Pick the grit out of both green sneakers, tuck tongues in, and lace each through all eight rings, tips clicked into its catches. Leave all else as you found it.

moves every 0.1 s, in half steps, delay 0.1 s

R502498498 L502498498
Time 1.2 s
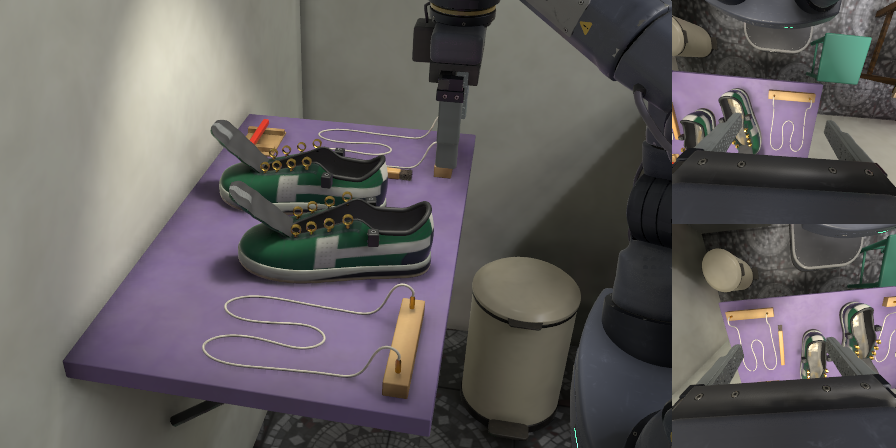C532 R542593532500600500479500402110e607562500 L528594437500600500478500402110e573563380

B504497500
B513490500
B525479500
B536470500
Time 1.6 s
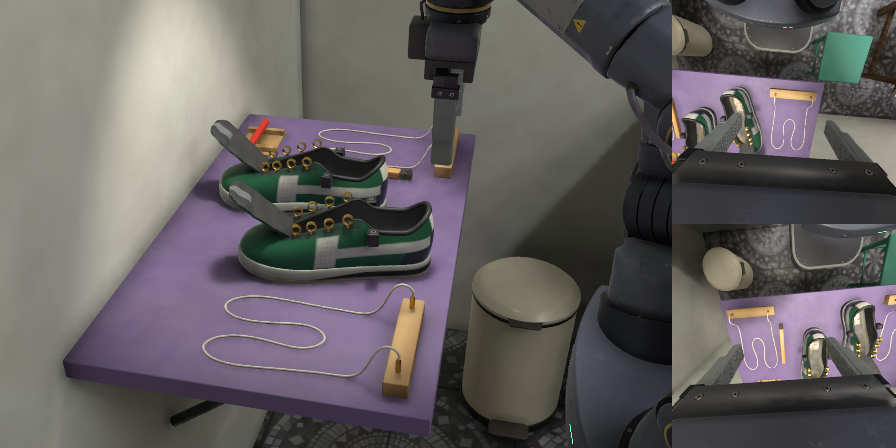C532 R540592534500600500479500402110e606562502 L526593439500600500478500402110e572563382

L498502506 B543464500
B545463500
B543464500
R504498498 B537469500
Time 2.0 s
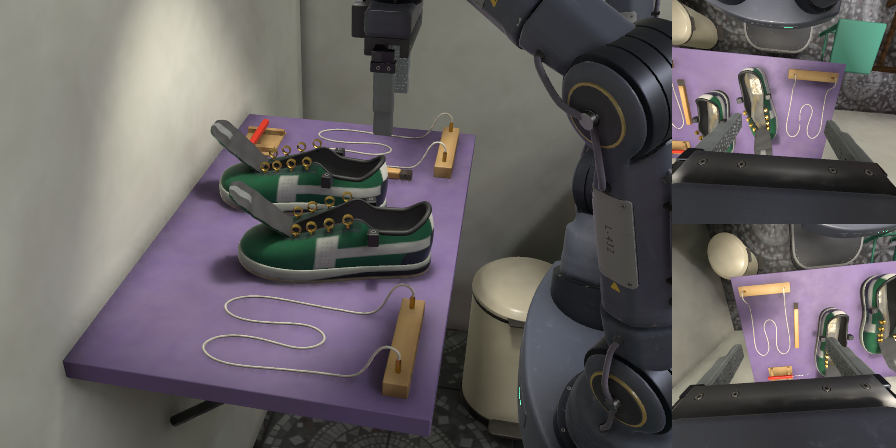C532 R525593553500600499479500402110e592562519 L511594458500600500478500402110e559563399

B527477500
B514489500
hold
hold
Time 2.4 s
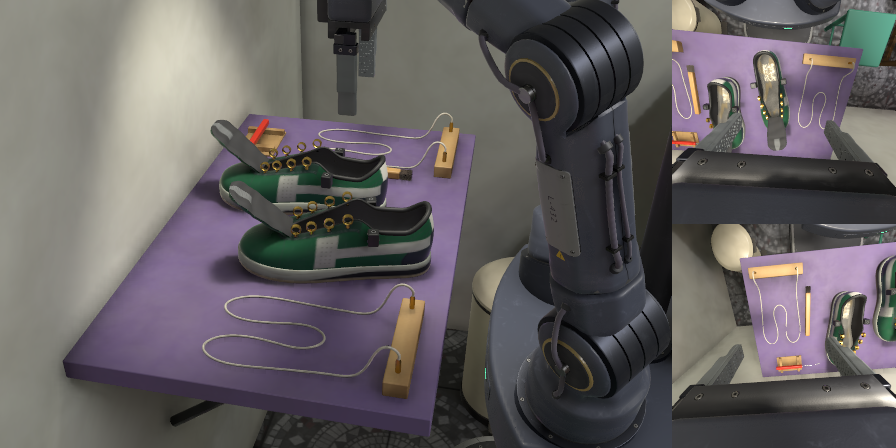C532 R517593564500600499479499402110e584562531 L504594469500600500478500402110e550563411

hold
hold
hold
hold
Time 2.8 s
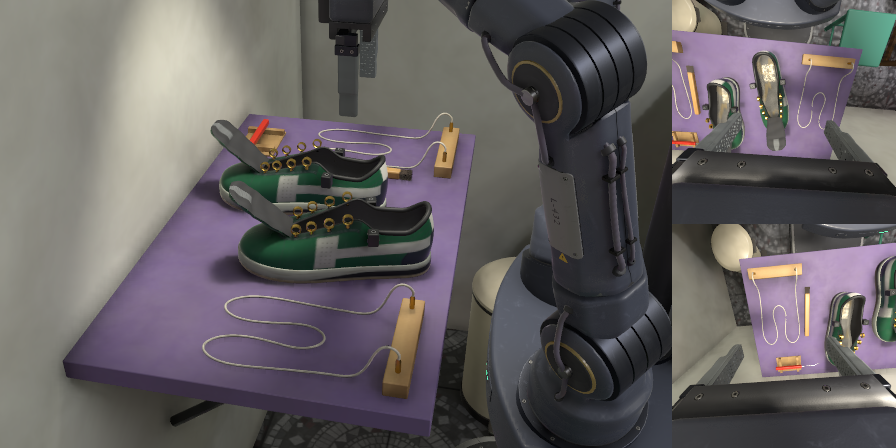C532 R518593563500600499478500402110e583562531 L504594468500600500478500402110e549563411

hold
R486516499498512500460 L495504508506512504460
R468534500494528502460 L484510521513528507460
R446558504490544503460 L471516536519544513460
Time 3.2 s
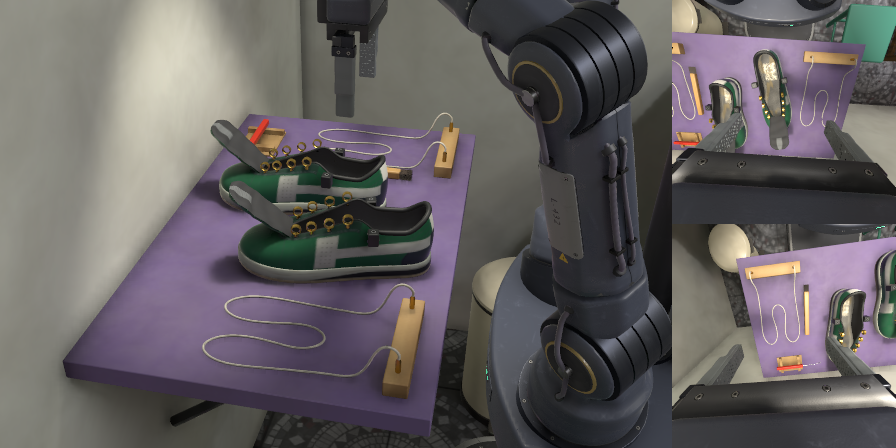C532 R516595563500600498473498404110e582562531 L503594469499600503473502404110e549563411

R432572505486558503500 L465518547525558516500
R424582506484564503460 L464520551527564518500
R422582504484564505460 L464520553529566518460
R422582506486564505460 L464520555529566518460
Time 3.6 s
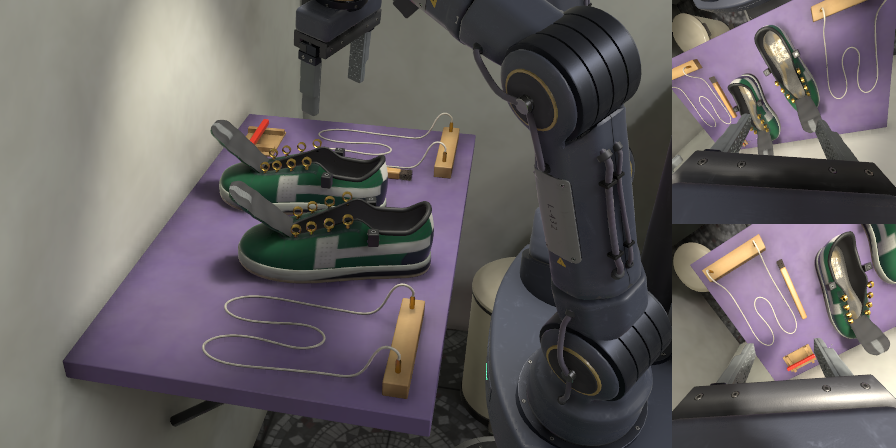C532 R499613564495599488433488427069e566566528 L494599480493597525432513428072e547564409

R420580506486566507460 L466520553529564518460
R420580506487566509469e437528491 L466520551530564520473
R420582506489566509500 L468518550530566520500
R422580506491564511500 L468518550527564518500
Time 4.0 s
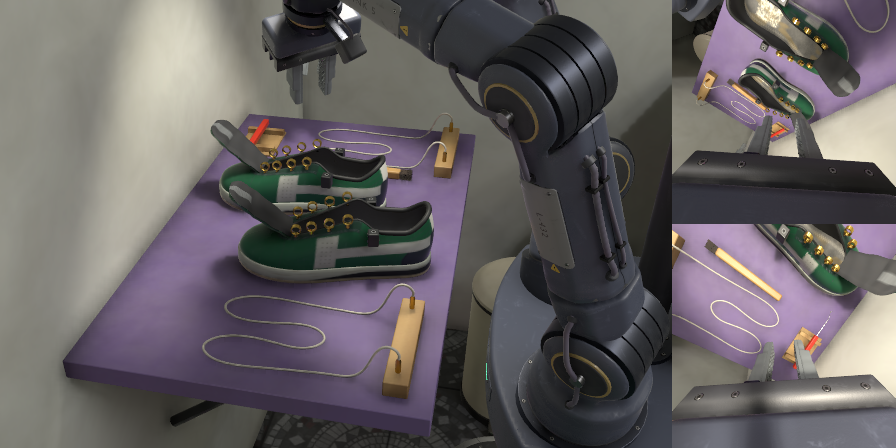C532 R483630566484597484408479466024e553571526 L487603492498589546406514470030e541567408

R422582508491566513500 L470518550529564518500
R428574509491560513500 L473518546527560516500
R438562507493552511500 L477514538523552516500
R458540505497536508500 L484508525515536511500
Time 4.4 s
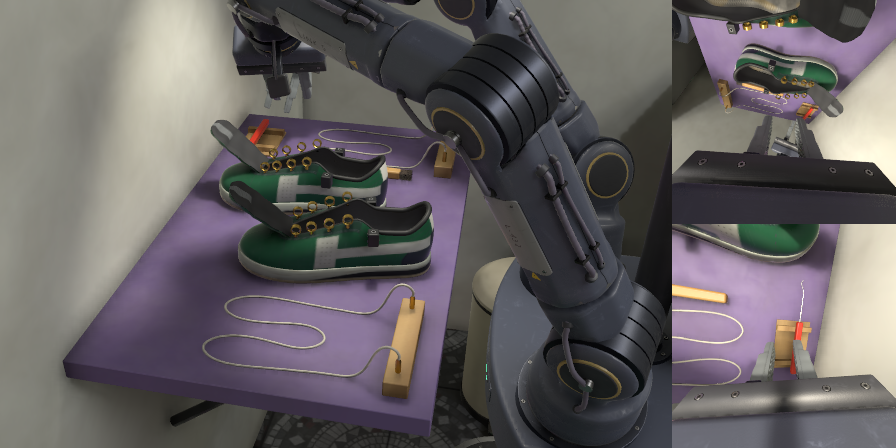C532 R468646568471595487404472508024e543577525 L481607501511579560401504514030e529572411

R476524502498524506500 L493504515511522507500
R490510501498512504500 L498502506506510504500
L502500502502504502500
hold
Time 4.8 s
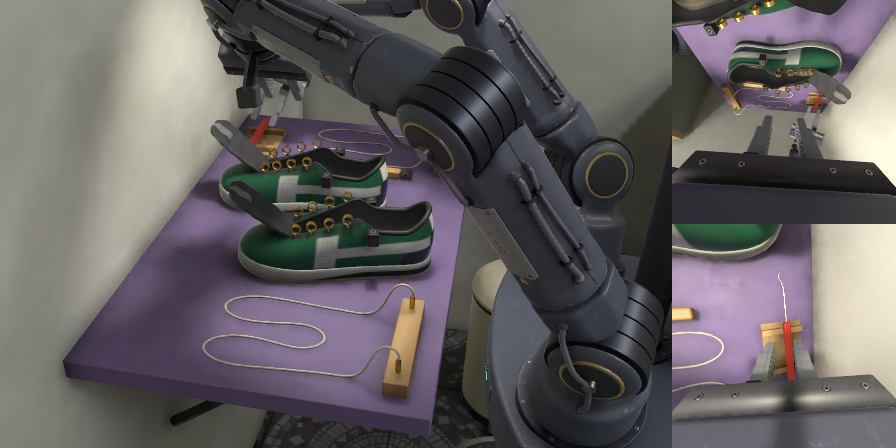C532 R464649569467594490407470520024e542579524 L480608504516576563403500524030e526574412

hold
L502498498
hold
R502496498 L504496498
hold
R502496498
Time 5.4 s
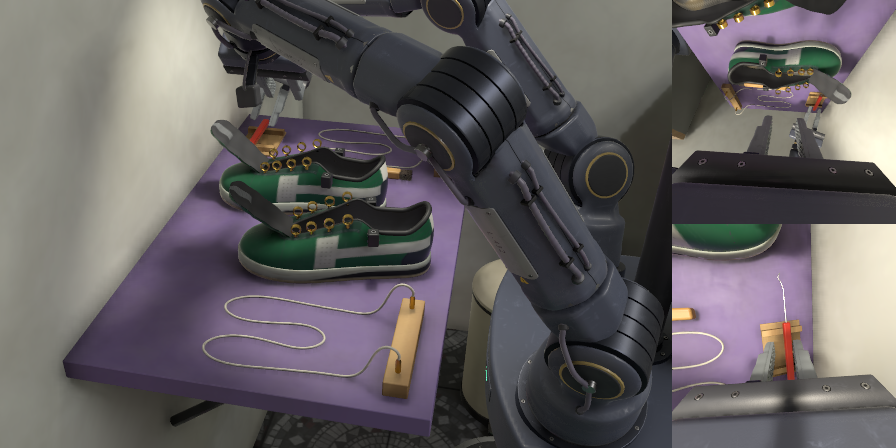C532 R464649569467594490407469519024e542579524 L480608503515577562403500524030e526574412

hold
hold
R498506496
R491516493
R483528489
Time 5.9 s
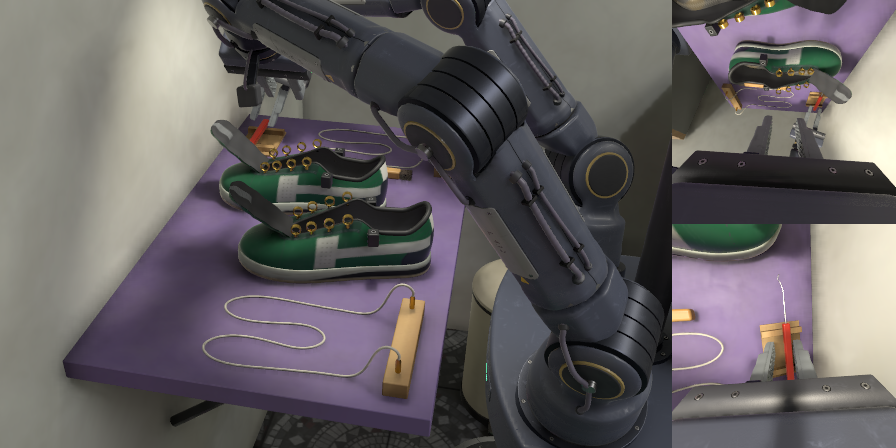C532 R463650568467594490407469519024e541579524 L480608503515577562403500524030e526574412

R481534487
R483532491e477518494
R490526495e481516493
R494516496
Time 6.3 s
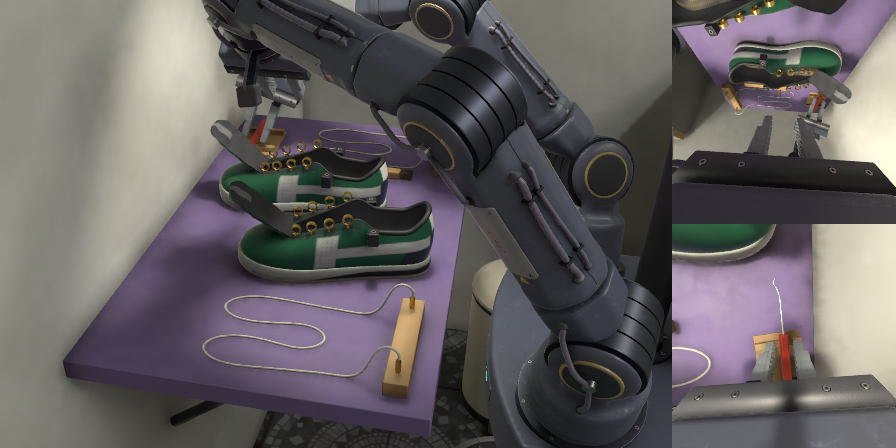C532 R459657566467594490407469519024e537583523 L480608503515577562403500524030e526574412

R498510498
hold
hold
R500508498500500502476
hold
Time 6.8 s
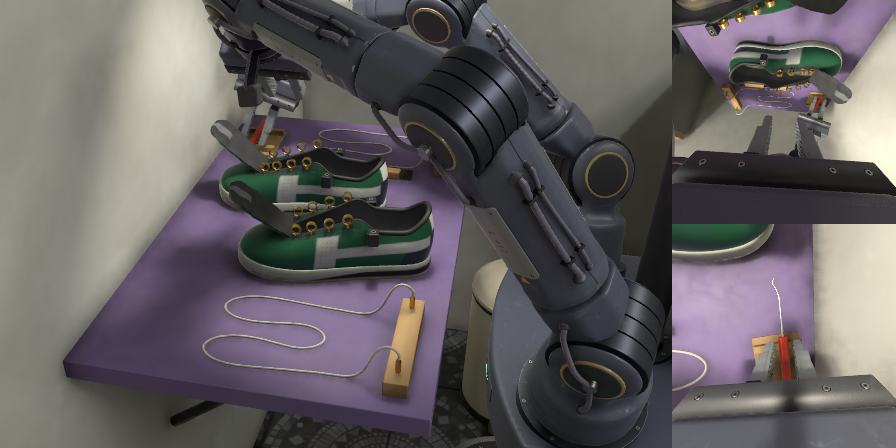C532 R459657566467594490407470519024e536583523 L480608503515577562403500524030e526574412

hold
hold
hold
hold
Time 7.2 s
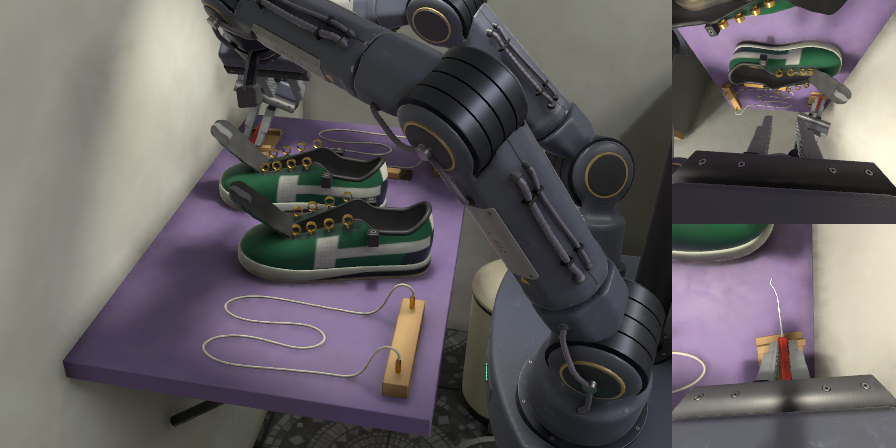C532 R459658566466594490407469519012e536583523 L480608503515577562403500524030e526574412

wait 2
R502502500 L502496498
R502492500e494492500 L502486498e498488500
R502476500e494476500 L502470500e498472502
R502458500e496462502 L502456500e498458502
R502444500e500456502 L504446500e498456504
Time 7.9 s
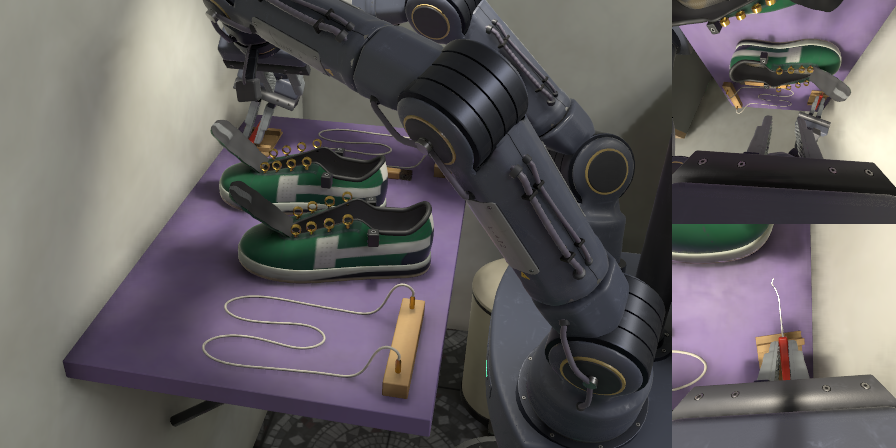C532 R459655566467594490407469519011e536578523 L480604503516577562403500524030e526569412

R502444498e500456502 L504446498e498458504
R502452498e498460502 L502454500e496460502
R502456500e496460502 L502456500e496458502
R502456500e496460500 L502458500e496458502
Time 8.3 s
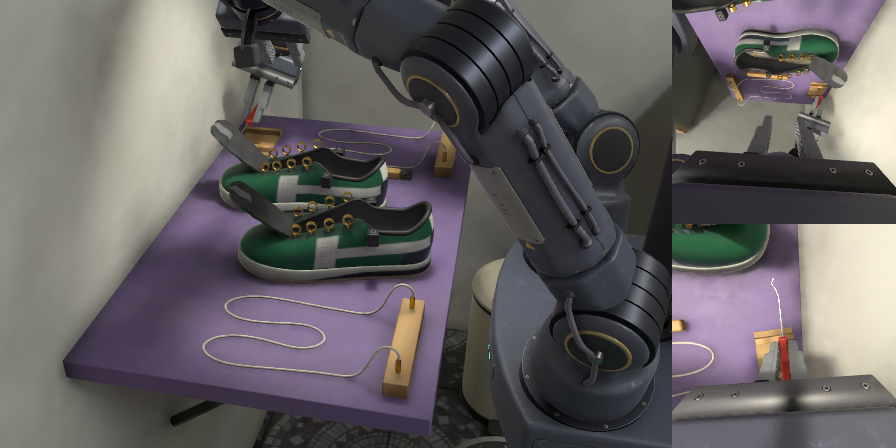C532 R459645566467594490407469519011e537571523 L480595503515577562403500524030e526562412

R502456500e496460500 L502456498e498458502
R502456498e498460502 L502456498e498460502
R502458498e496462502 L502458500e498460502
R502456500e496460502 L502458500e496460502
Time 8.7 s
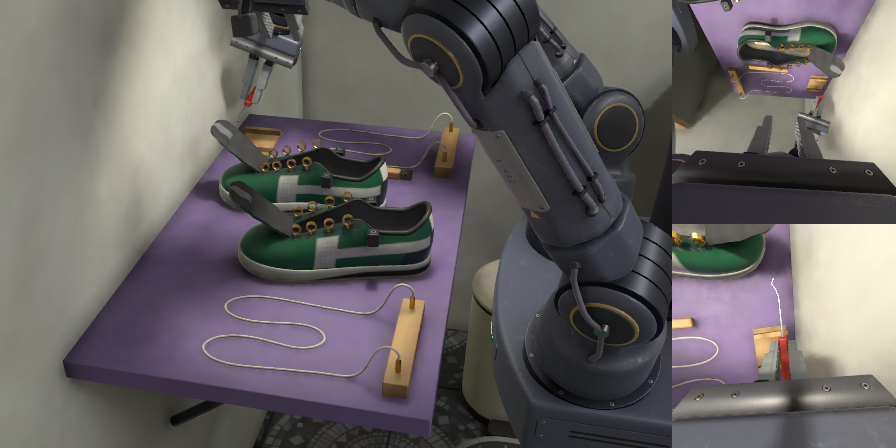C532 R459635566467594490407469519011e537560523 L480585503515577562403500524030e526551413

R502456500e496460500 L502456500e496458500
R502460500e496460502 L502460498e498458500
R502470498e494464500 L502470498e498460498
R502486498e494482500 L504486500e498476498
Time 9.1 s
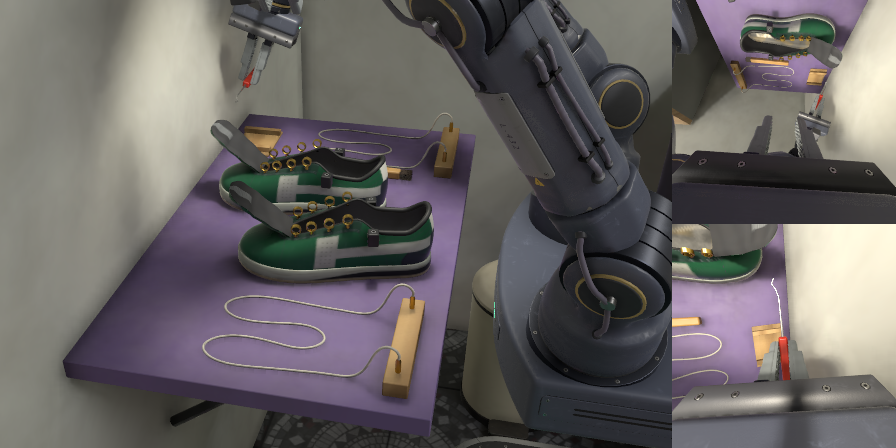C532 R459628566467594490407469519011e537554523 L480577503515577562403500524030e526544412

Re496496500
R502498500 L502498498
hold
hold
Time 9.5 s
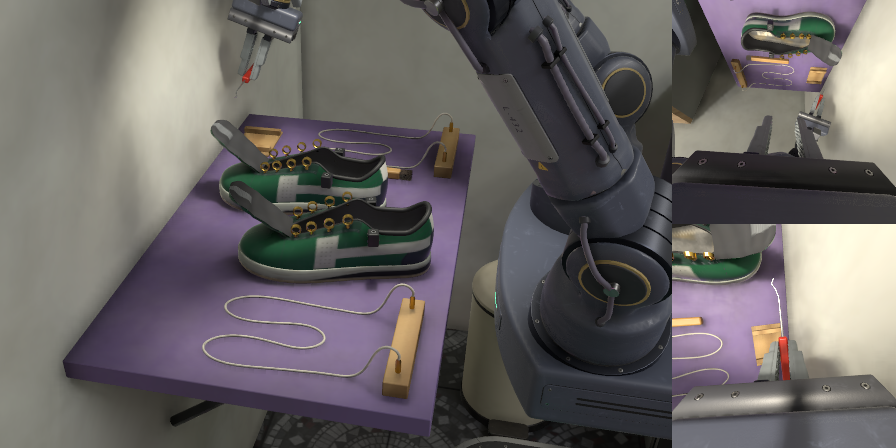C532 R459626566467594490407469519011e536551523 L480575503515577562403500524030e526541412

R508494493506484502500 L502502500
R511492485510468501500 L502506500
R518486477518446505500 L502512498
R522484470523432506500 L500516498
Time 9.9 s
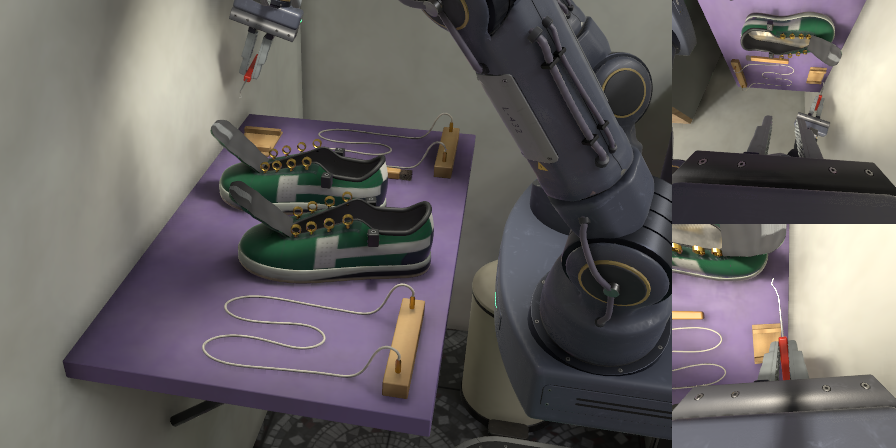C532 R460625564467594490405467503011e539548523 L480576503516577562403500524030e526541412

R524482466525424506500 L500518498
R526482466524422504500 L500518498500498500500
R526482466527422506500 L502518498
R526482468525422506500e532478500 L502518498
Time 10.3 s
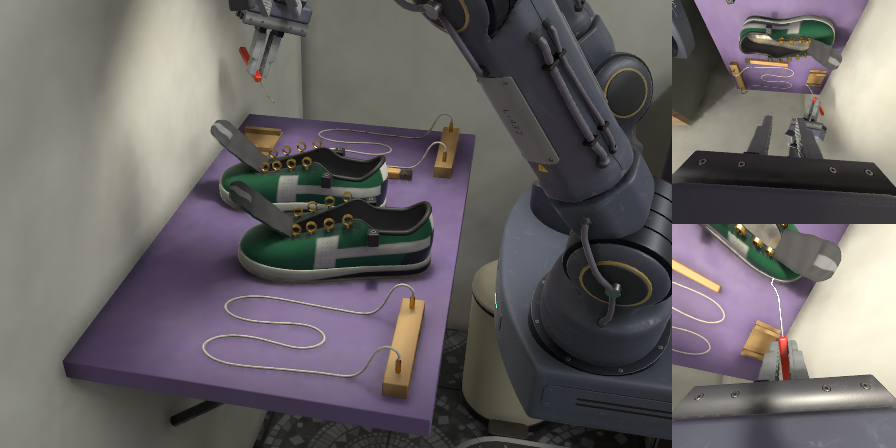C532 R465622558469594489420468449011e547542523 L479580503515577563403500523030e526542411

R524482466525420508500e532480502 L502518498
R524484468523422508500e535480508 L500518500
R524486466519424513500e537480515 L500516502
R523486464515424515500 L502516504
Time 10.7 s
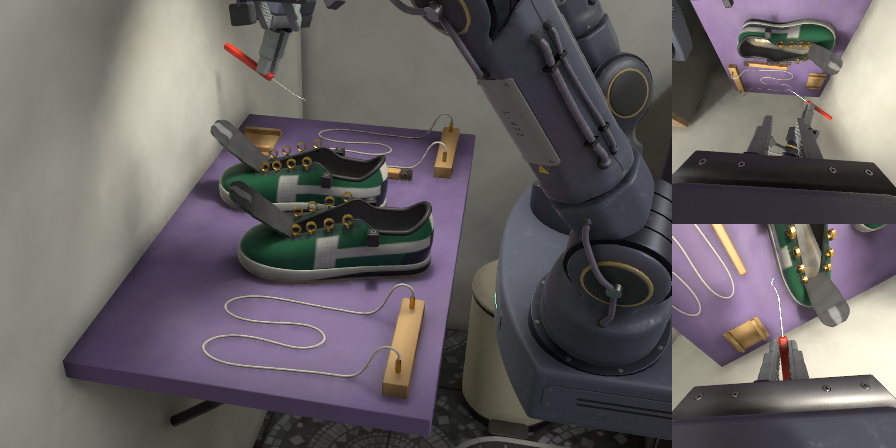C532 R469619551470594488463477410011e555538525 L479584503515576563403500523030e525542411

R523490462509424517500 L502516506
R523492462506422522500 L503516508
R525494460500422524500 L505516510
R525494460496424524500 L505514512
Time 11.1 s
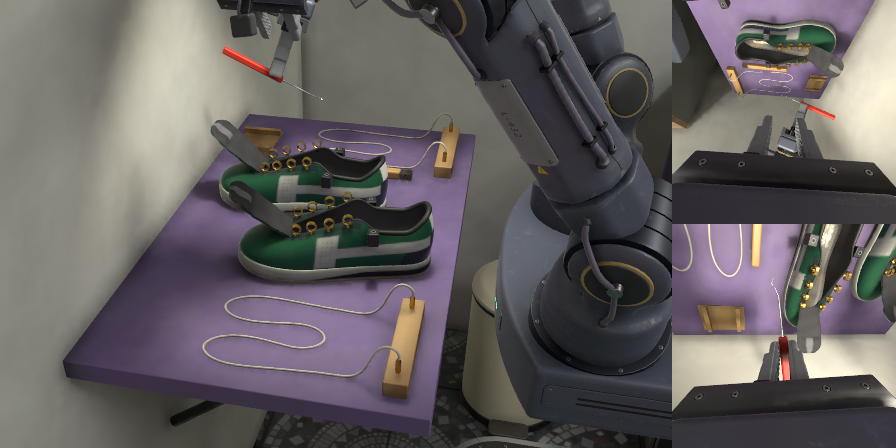C532 R474618543466591476519482404011e563535532 L479588505515577563403500523030e525543411

R527494458494422527500 L505514512
R527494458494422527500 L505514512
R529494458492422527500e494510525 L505516512
R529496460492422525500 L505514512
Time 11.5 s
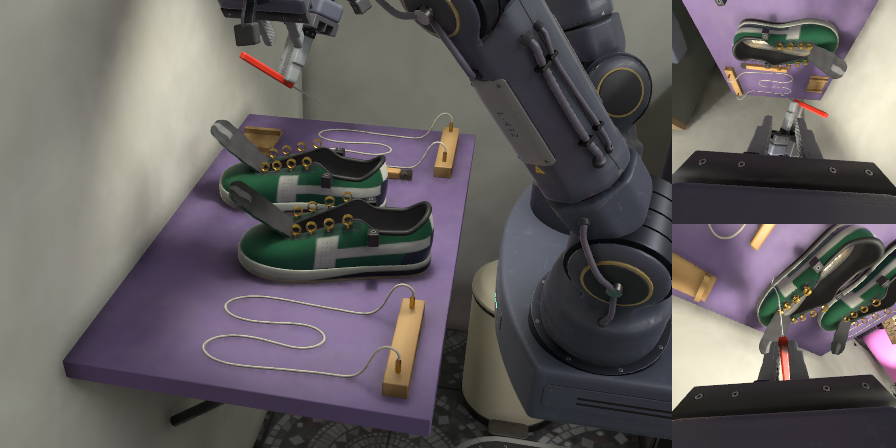C532 R479617535469583454570487430011e565536540 L480591507515577563403500523030e523543412

R525496464494430523500 L505512510
R524496470495442520500 L505510508
R518496479497460514500 L504506506
R513498485497474508500 L504504504
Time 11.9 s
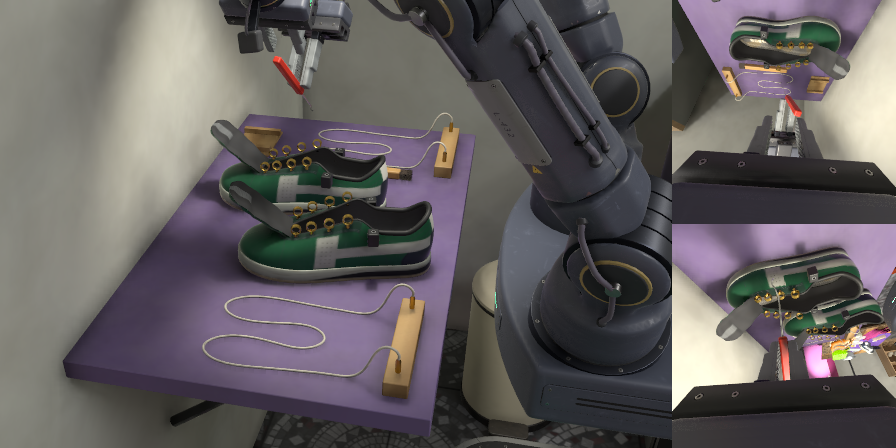C532 R483616529481578440594497465011e563538542 L480594509515577563403500523030e523544413

R506498494498488504500
hold
hold
hold
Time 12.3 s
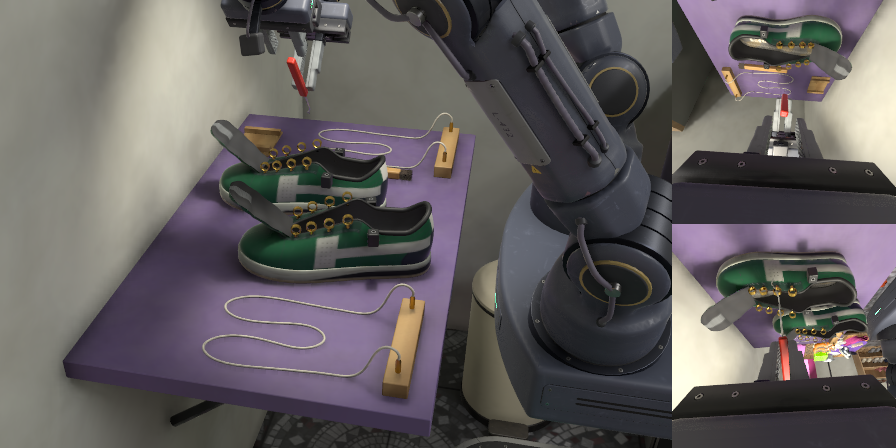C532 R484616527485576437597500477011e562539543 L481595510515577563403500523030e523544414

L505506508
L507516516
L508528525498500500500
L508536529
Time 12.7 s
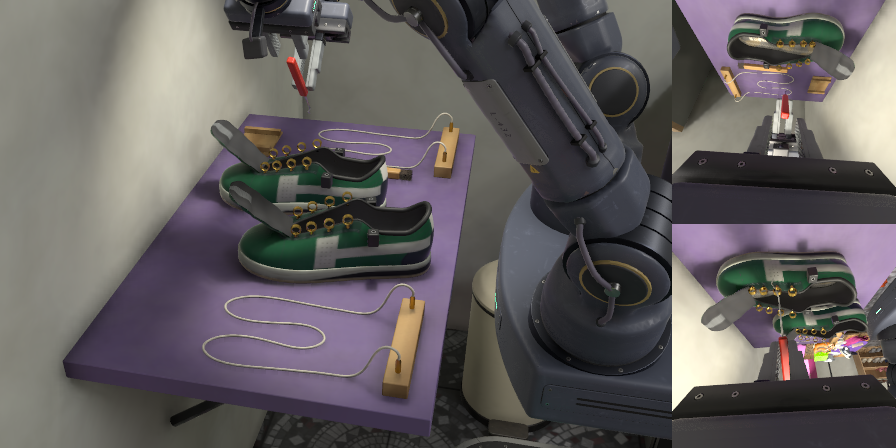C532 R484616527485576437597500477011e562539543 L481598513515577562403500523030e522544416

L508538531
L510540531
L510538529
L508536527
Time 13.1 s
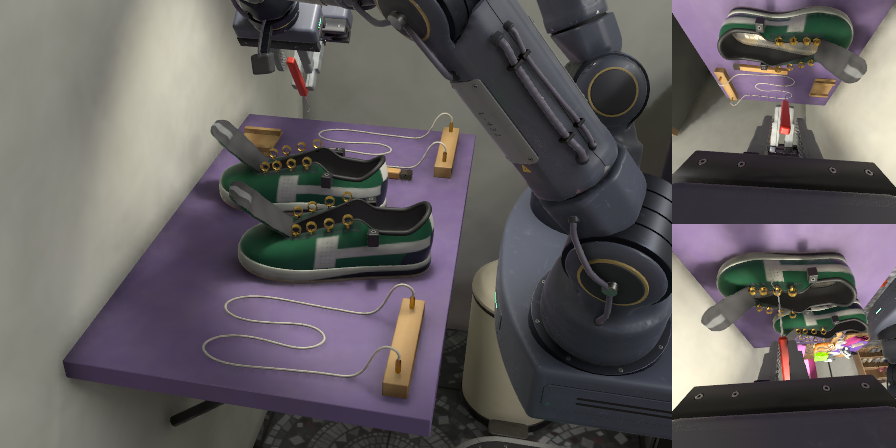C532 R484616527485576437597500477011e562539543 L483605519515577562403500523030e519546419

L506526522
L505516514
L504508506
hold
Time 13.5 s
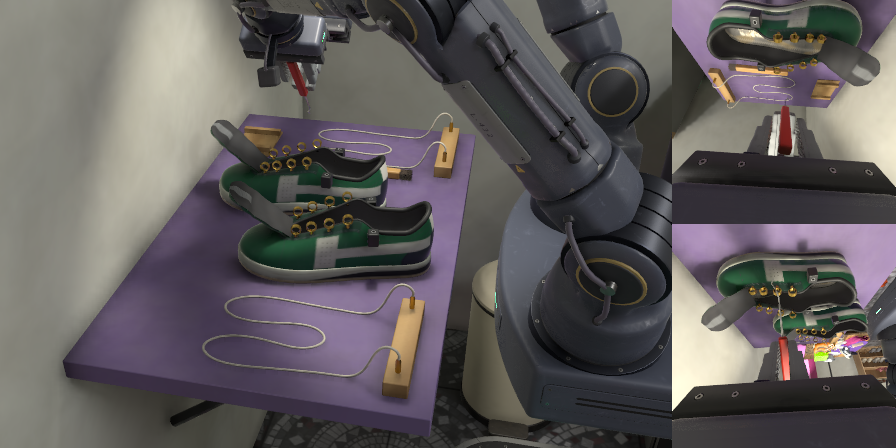C532 R484616527485576437597500477011e562539543 L484611524515577562403500523030e517548423

hold
hold
L502498498500500500470
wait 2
L502498498
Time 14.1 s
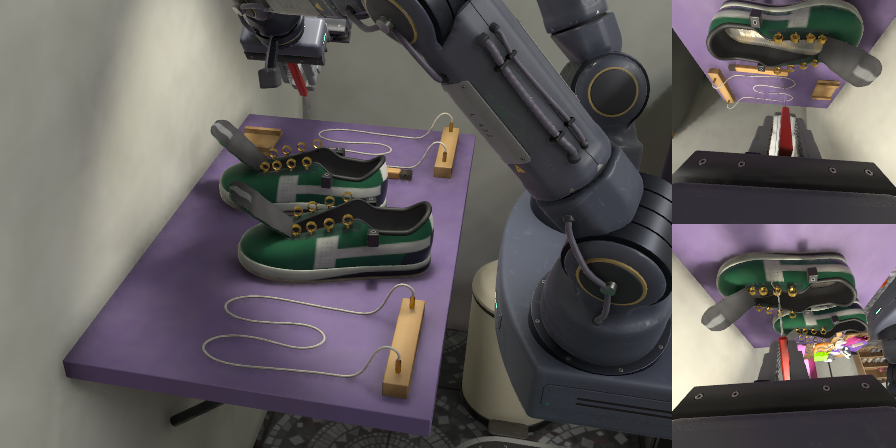C532 R485616527485576437597500477011e562539543 L484611524515577562403500523014e517548423

hold
hold
hold
hold
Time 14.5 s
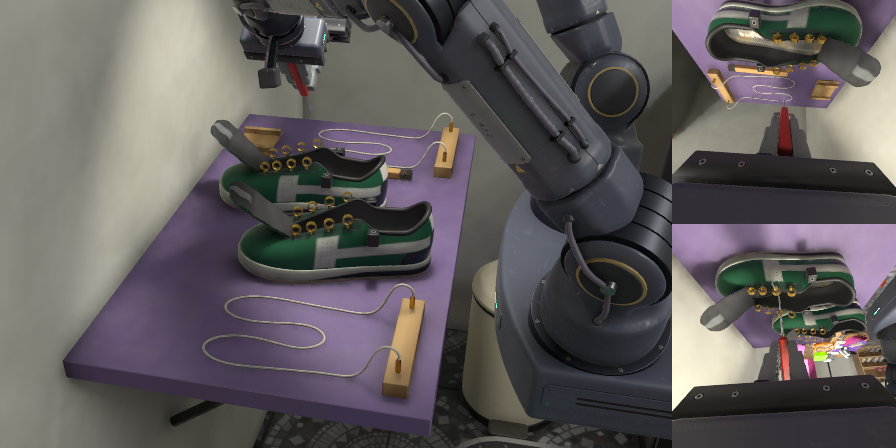C532 R485616527485576437597500477011e562539543 L484611524515577562403500523012e517548423

R502500498500500502529
hold
hold
R500498498
hold
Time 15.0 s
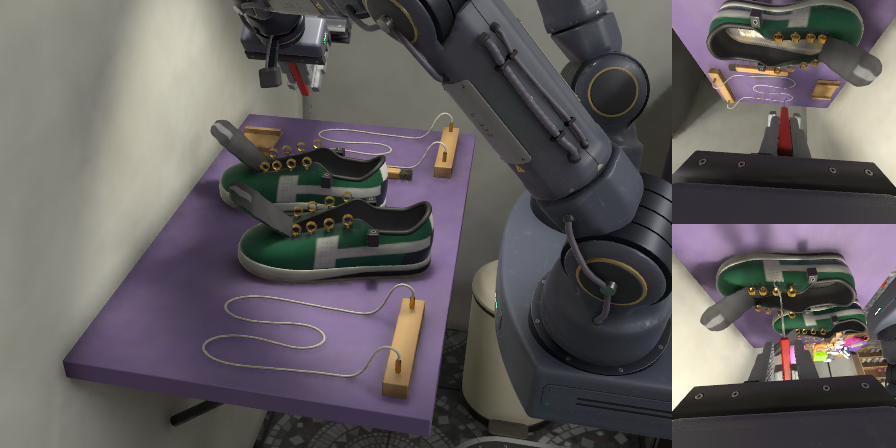C532 R485616527485576437597500477033e562539543 L484611524515577562403500523011e517548423

hold
R504492504
R507482512
R512474523502500500500 L504498498496498502500
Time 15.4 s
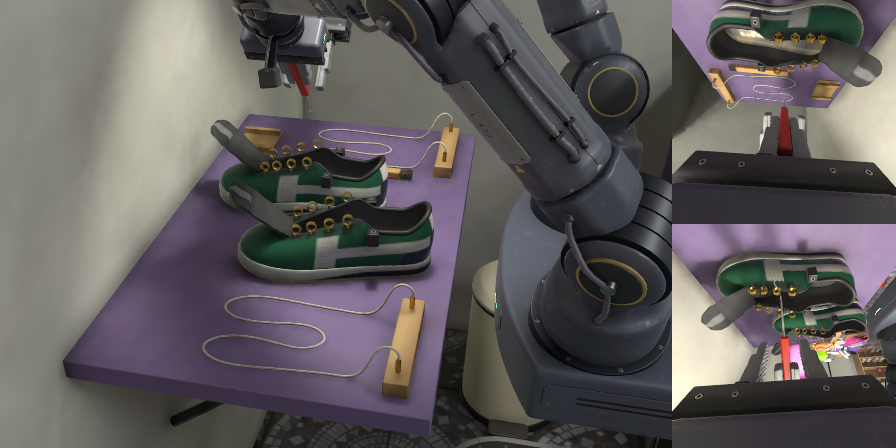C532 R485615528485576437597500477040e562539543 L484611524515577562403500523011e517548423

R520472531506500500500 L508496495486498505500
R534482532508500497500 L515494491471500508500
R550500526512500497500 L523490488455502509500
R556520520514500497500 L525490486445502512500
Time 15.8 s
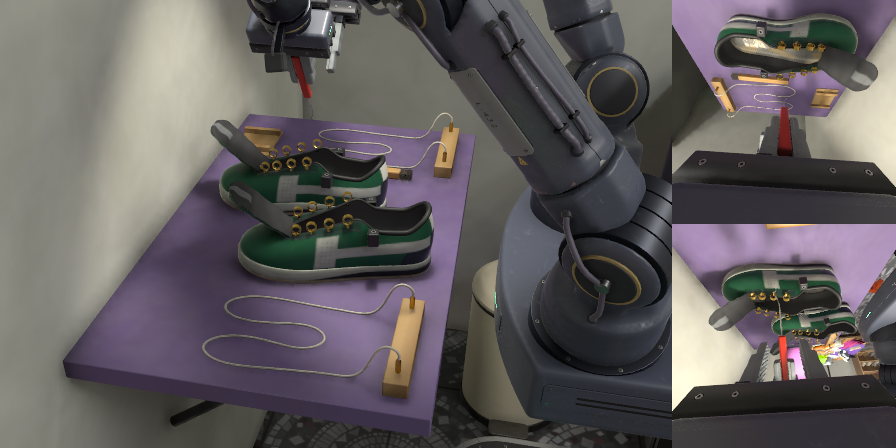C532 R491612534486580441597500477040e569537544 L486610522511588546403500523011e522545430

R553528514514500497500 L525490486443500512500
R543540507512500497500 L523488486451500512500
R528554496510500497500 L519490487461500511500
R513566487 L513492489471500508500
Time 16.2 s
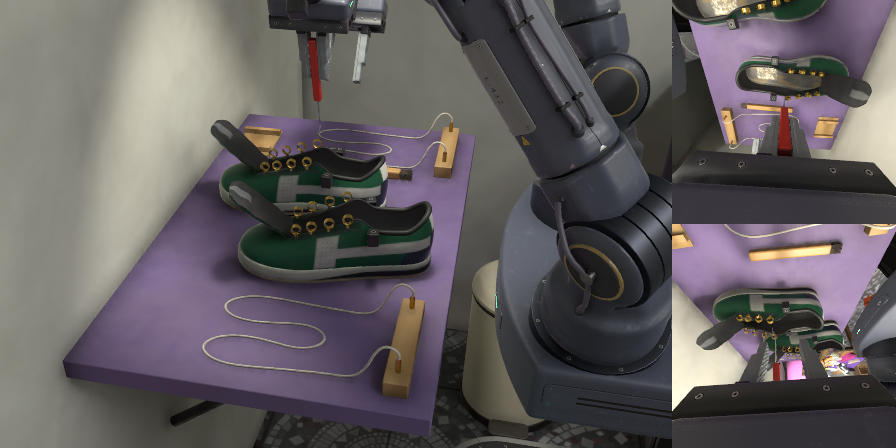C532 R500620536487584448597500477040e574535544 L491608520503599513403500523011e528545444

R503574480e464510497 L509494491478500506500
R499568480e460512495 L508496493486500503500
R499550484 L506496494490500501500
R499528490 L504496496494500500500
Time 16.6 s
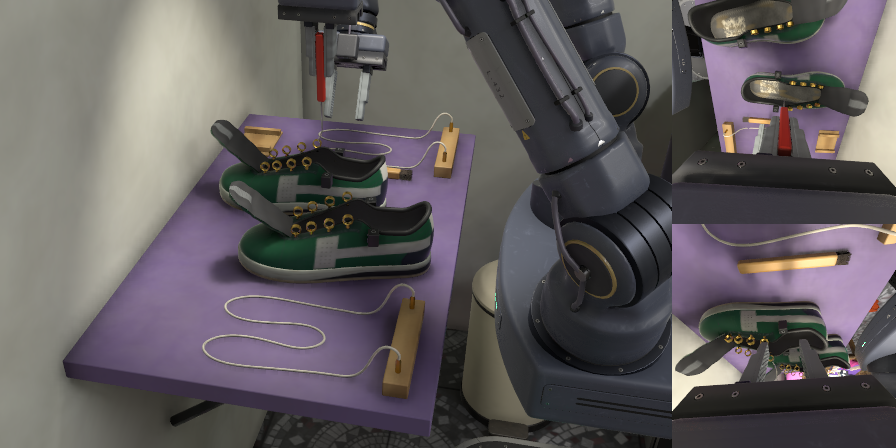C532 R500634533488585448597500477040e567537543 L492607519500600501403500523011e530547449

L504498498
hold
hold
hold
R500510496 L502518502
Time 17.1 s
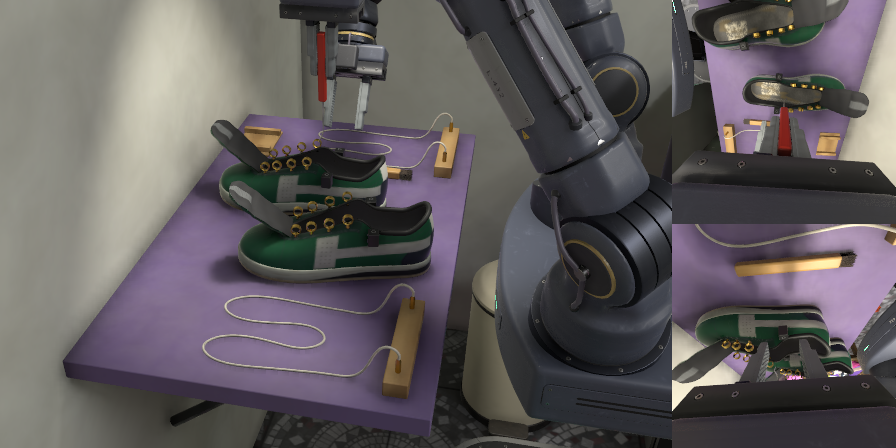C532 R500635532488585448597500477040e566537544 L492607519500600499403500523011e530547450

R499524492 L502538504
R499530488 L500550502
R499526486 L500548498
R499522486 L502546496
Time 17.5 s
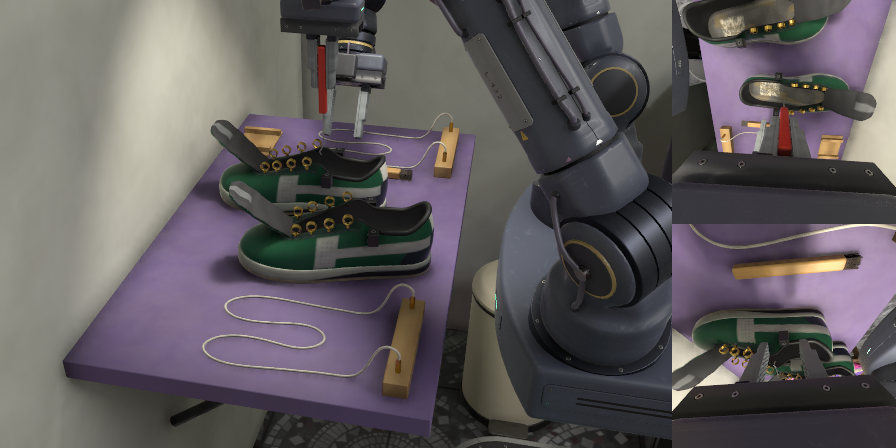C532 R499640531488585448597500477040e563539544 L492615520500600499403500523011e528548451

R499522488 L502542498
R499516490 L502532498
R499510492 L502522498
hold
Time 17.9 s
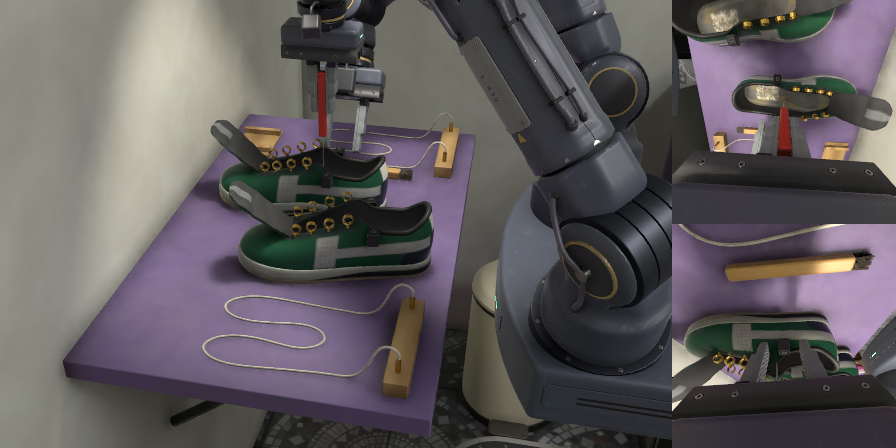C532 R499644529488585448597500477040e561540544 L492622519500600499403500523011e527549451

L502502498
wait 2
R502500498500500500460 L502502498
L502508498
L502514498
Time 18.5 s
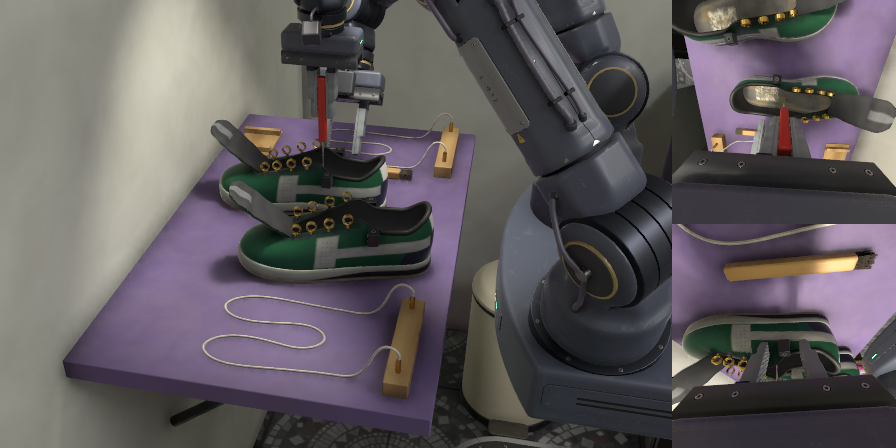C532 R499645529487585448597500477040e560540544 L492624519500600500403500523011e527549451

R502498498 L502518498
L502520496
L502520496
L502514498
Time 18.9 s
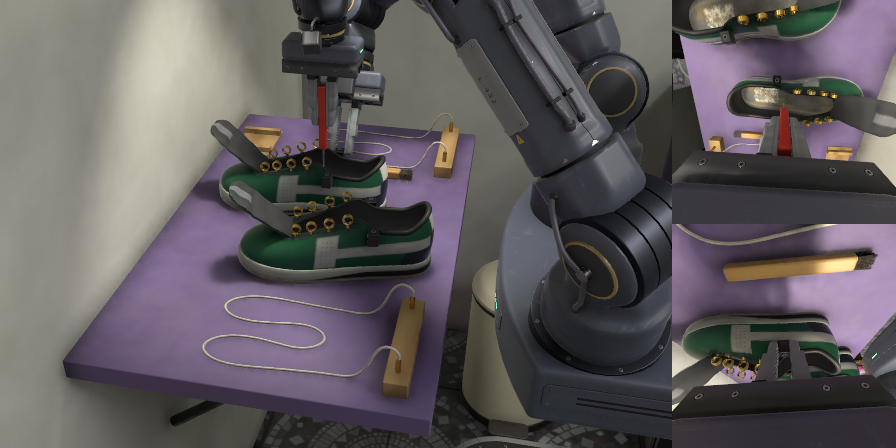C532 R499645529488585448597500477015e560540544 L492628519500600500403500523011e526550452

L502508498
hold
L500500498
hold
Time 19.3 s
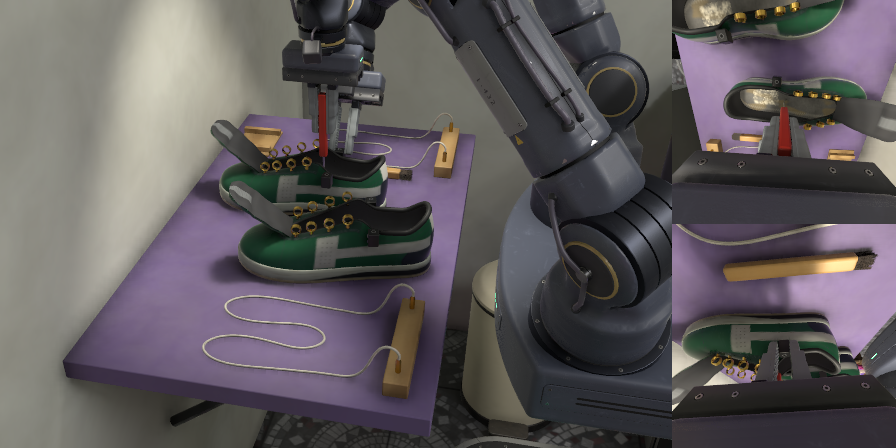C532 R499645529488585448597500477015e560540544 L492630519500600500403500523011e526551452

hold
L506498496
L529502492
L553506486
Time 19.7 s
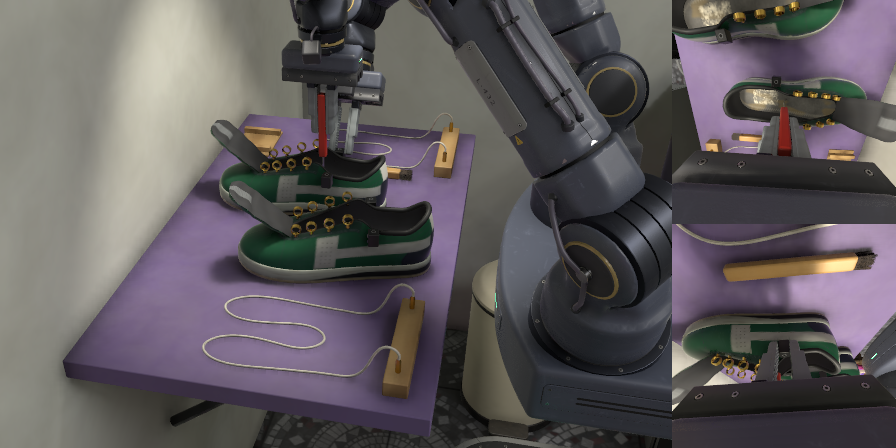C532 R499645529488585448597500477015e560540544 L493630519500600500403500523011e527550451

L567508483
L569508483
L573506483
L567506483
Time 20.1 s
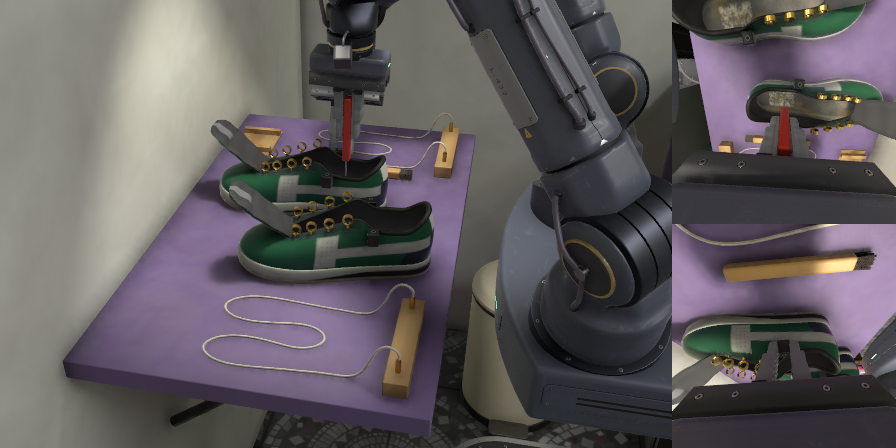C532 R499645529488585448597500477015e560540544 L505631516497600501403497523012e533544447

L524506492
L474504504
L441506510498500496500
L429506513
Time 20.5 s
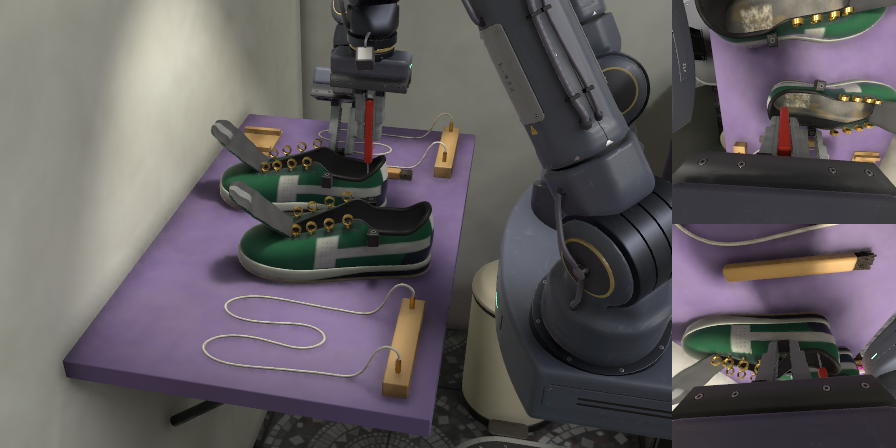C532 R499645529488585448597500477015e560540544 L507631516502600499403502523011e530546448

L427506513
L433504513
L476504502
R504498496500500500500 L527504490
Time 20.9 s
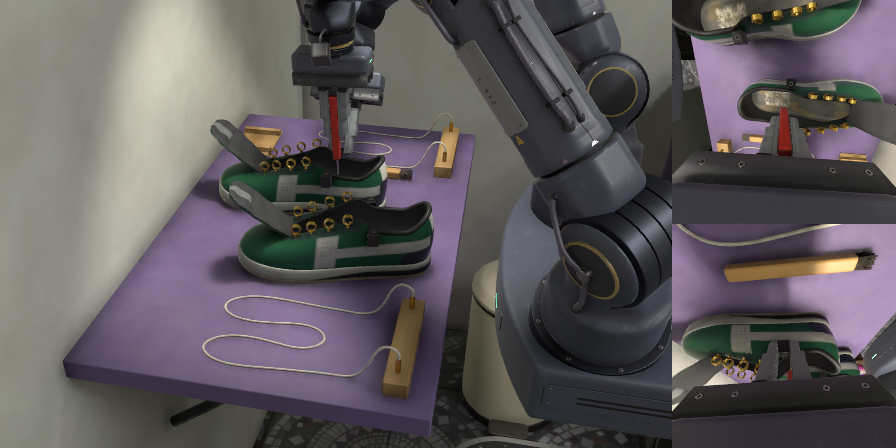C532 R498645529487585449597500477015e560540544 L496631519504600498403504523012e526551452

L559504484
L573504481
L573504481
L565506483
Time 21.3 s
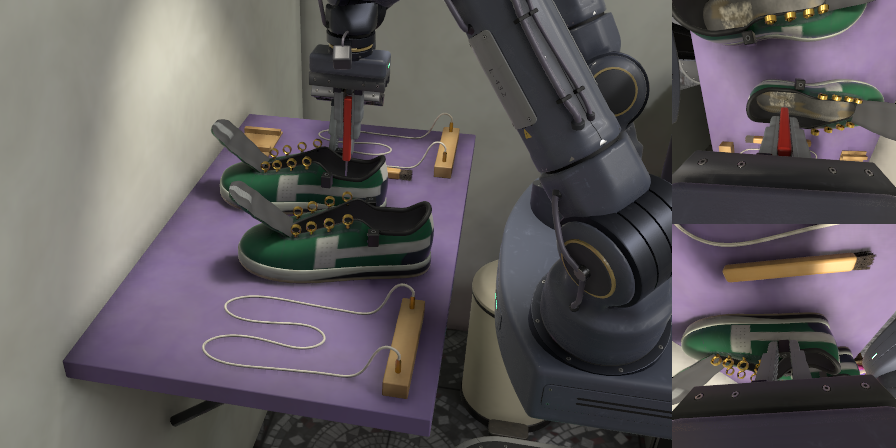C532 R499645529488585449597500476015e560540544 L505631516498600500403498523012e533544447

L522506494
L474506504
L441506510
L427506513
